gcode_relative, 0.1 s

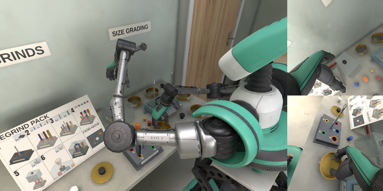R 387 111 67, -11 -26 -96, 37 89 -28, 28, tips 15 27 124, 24 69 125, 6 70 125, -10 40 66, -21 39 59. L 548 246 341, 0 0 -100, -100 0 0, 96, tips 15 12 123, 21 -106 124, 4 -106 125, -13 -107 122, -28 -104 102. Base. Camera -63 571 712, 66 -50 -56, -63 -78 -5

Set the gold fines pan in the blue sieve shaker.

T1 G91 G1 X6.8 Y4.6 Z3.5 A-0.1 B0.1 C-4.0 S26.8
